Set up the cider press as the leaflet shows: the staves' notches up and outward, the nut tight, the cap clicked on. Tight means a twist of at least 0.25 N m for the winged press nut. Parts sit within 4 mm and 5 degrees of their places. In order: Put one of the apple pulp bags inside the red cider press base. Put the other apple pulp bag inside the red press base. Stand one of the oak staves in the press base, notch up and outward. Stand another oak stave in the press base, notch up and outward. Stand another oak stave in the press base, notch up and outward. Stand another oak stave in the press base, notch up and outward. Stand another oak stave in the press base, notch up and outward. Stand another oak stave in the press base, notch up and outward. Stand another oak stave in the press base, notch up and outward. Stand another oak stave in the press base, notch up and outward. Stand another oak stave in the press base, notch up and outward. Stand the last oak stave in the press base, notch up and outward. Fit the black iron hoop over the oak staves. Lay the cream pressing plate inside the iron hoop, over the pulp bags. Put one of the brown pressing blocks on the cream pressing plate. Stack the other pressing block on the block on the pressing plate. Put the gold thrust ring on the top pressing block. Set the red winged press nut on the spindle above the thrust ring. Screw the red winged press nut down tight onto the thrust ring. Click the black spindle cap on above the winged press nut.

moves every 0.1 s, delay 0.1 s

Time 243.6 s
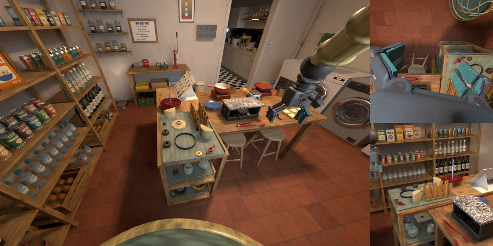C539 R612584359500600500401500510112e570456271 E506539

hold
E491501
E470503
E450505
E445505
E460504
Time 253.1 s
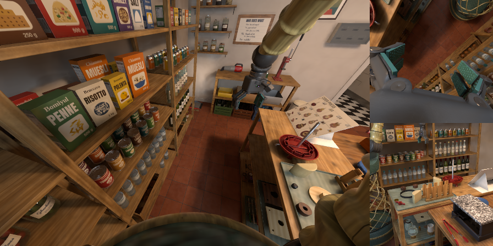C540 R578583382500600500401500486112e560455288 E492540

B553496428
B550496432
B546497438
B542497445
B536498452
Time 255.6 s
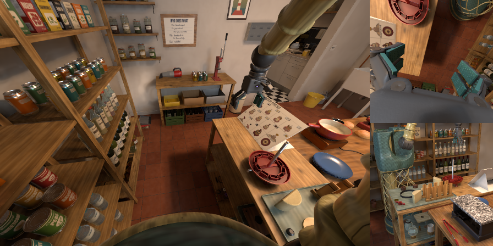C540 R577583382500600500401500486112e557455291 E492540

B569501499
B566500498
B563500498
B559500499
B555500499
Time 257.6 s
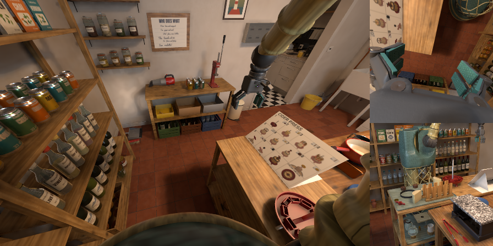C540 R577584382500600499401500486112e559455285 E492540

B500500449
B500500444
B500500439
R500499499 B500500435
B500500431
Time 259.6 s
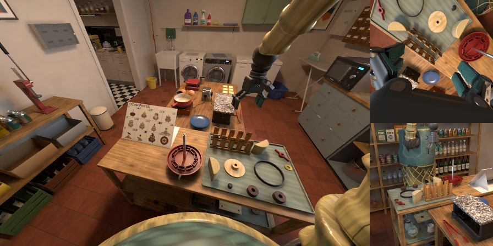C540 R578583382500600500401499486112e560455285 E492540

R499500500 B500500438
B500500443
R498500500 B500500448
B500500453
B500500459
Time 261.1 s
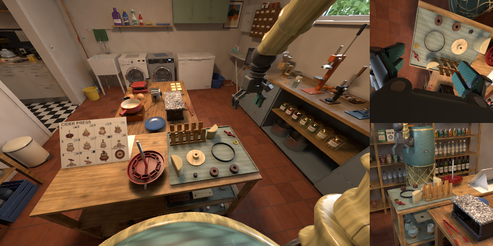C540 R577583382500600500401500486112e558455287 E492540

R499486500500499500500
R499479500500493500500
R499478502501486500500
R498495509501481500500
R496517515501478500500
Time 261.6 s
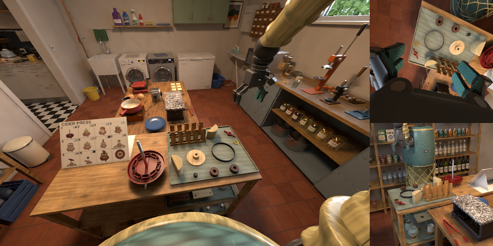C540 R577575383500600501404500472112e563454283 E492540

R494532522501473501500
R493538525501469501460
R493540525501468501460
R493540524502468501460
R493539525502468502467
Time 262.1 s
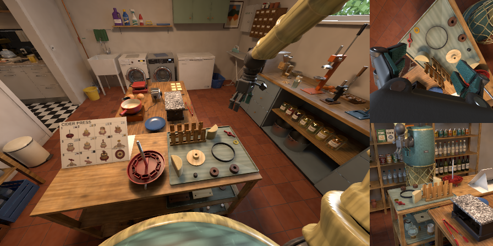C540 R573593396498600501433499425086e580464301 E492540

R492539525501468502500
R492539525501468501500
R492540525502468501500
R492540525501468502500
R493540525501468502500
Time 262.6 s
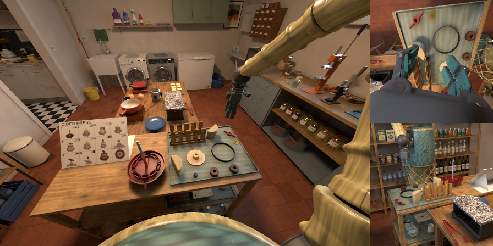C540 R569615409495600500489499401066e595483321 E492540

R493540525501467502500
R492540525500467502500
R492540525500468502500
R492540524500469502500
R493536522500472502500
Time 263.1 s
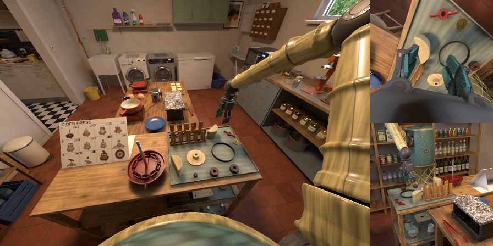C540 R565637423492600494549499413066e603508339 E492540

R494532518500476501500
R496527511501485500500
R497521504501494500500
R498511500
R499504499
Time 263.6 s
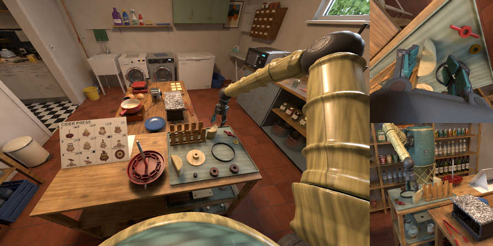C540 R563652430493599492573499432066e602520347 E492540

R499502500
hold
R500501500
hold
hold
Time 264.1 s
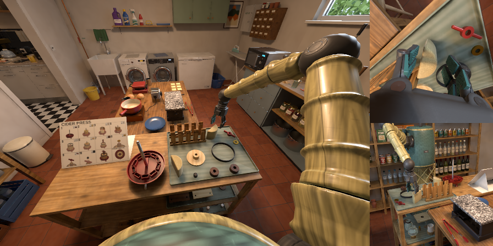C540 R563653430493599492573500432066e602521348 E492540

R500500499
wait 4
R499499500
hold
hold
hold
R498506499
R496512499500499500500
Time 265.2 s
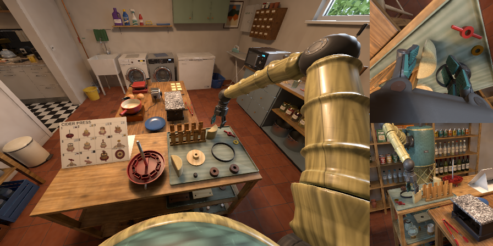C540 R563654430493599492573500432066e602521348 E492540

R496518499
R497520499
R498518499
R499513499
R499507499
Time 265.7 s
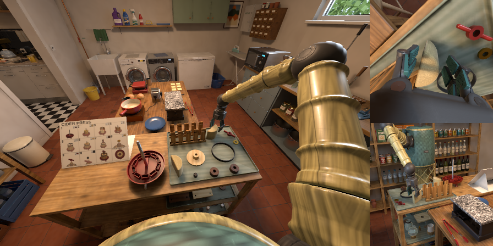C540 R562663430493599492574500432066e600526351 E492540

hold
hold
R499499500501500501460
R499499500500500501460
R500500500500500500460
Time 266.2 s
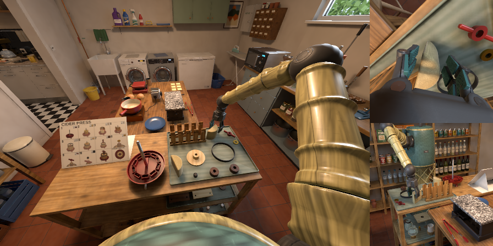C540 R561664430492599493574501432066e601527351 E492540

hold
R500499499
hold
R500499499500500500460
R499500500500500500460
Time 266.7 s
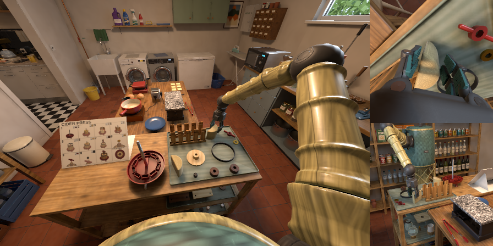C540 R562664430493599493574500432049e601527351 E492540

R498500500500500500490
R498500500500500500490
R499500500500500500490
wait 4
R499493500
R499484500
R499471500500504500500
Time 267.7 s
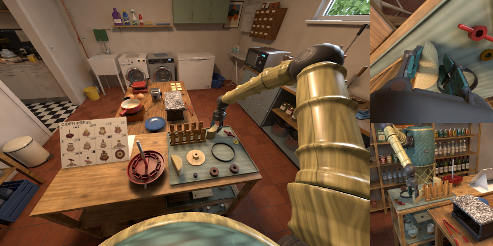C540 R561663429493599493574500432049e601525350 E492540

R500458499500508500500
R500447499499513500500
R497443497499518500500
R486444491499521500500
R475450483500522500500
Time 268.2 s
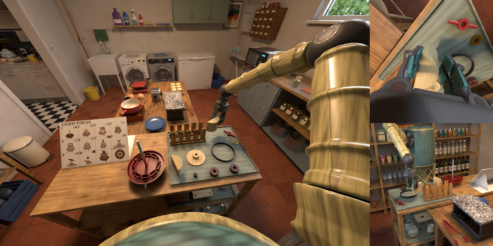C540 R560638429491599495555500417049e599506340 E492540

R463462475500522500500
R455473469499521501500
R452479467499520501500
R452480467499519500500
R452480467499519500500
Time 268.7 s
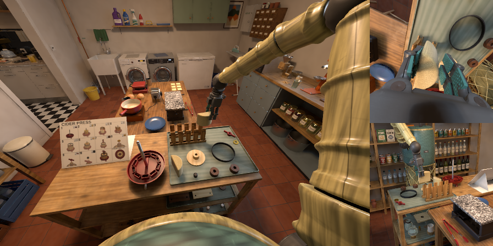C540 R539621414490599499518501402049e582486329 E492540

R451480466499519501500
R451480466499520501500
R452481467500519501500
R451481467500519500500
R451480466499519500500
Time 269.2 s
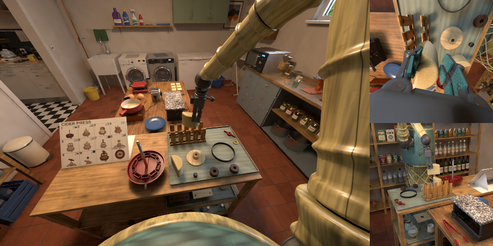C540 R512611395490599503480501402049e556470315 E492540

R451480466499519501500
R452480467500520501500
R453480466500520501500e450484460
R452480466500519501500e452487458
R451481466500519501500e456491458
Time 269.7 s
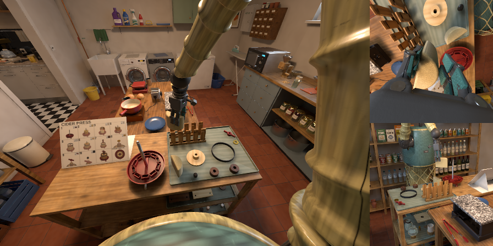C540 R486601377492599506445501417049e529461294 E492540

R452481467499519501500e470493465
R452480467499519501500e488494476
R452480467500520501500e497495483
R453480467500519501500e500496487
R451480467500519501500e500497491
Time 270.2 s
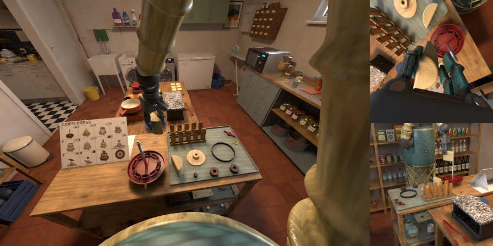C540 R460591359495600509418501443049e519458279 E492540

R450480467500520501500e499499494
R451482467500520501500e497500498
R455491469500518501500e493503503
R460504472500516501500e489507510
R475528482500511501500e492513529
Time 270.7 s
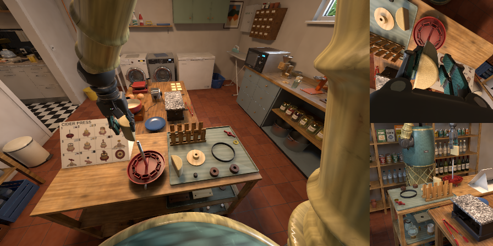C540 R434585341499599510403501477049e514459278 E492540

R489549492500506501500e496519547
R499560498e498525557
R502562500e493528551
R503561500e487529543
R503561499e488533543
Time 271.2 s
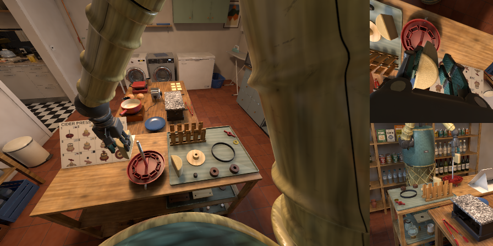C540 R430613337499599510401501485049e509473304 E492540

R504558500500500501500e488534541
R505554501e486533534
R504540501e489526525
R503528499e489517512
R502514500e492508503
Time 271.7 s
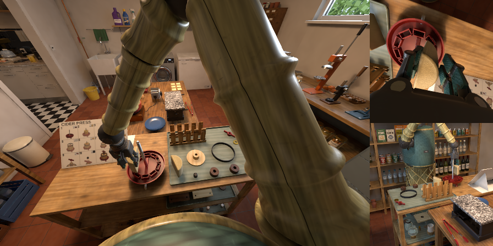C540 R431641337499600510401500485049e503488320 E492540

R501505500e495503500
Re497500498
R500500500
Re501502502
R500500500501500500500e504503505
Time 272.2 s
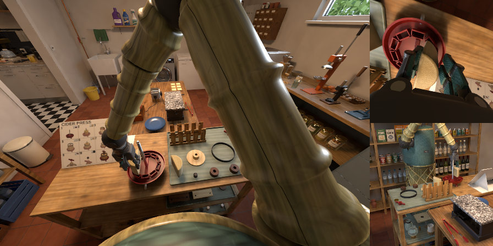C540 R432645337499600510401500485049e502490321 E492540

hold
hold
hold
R500499499
R502499501
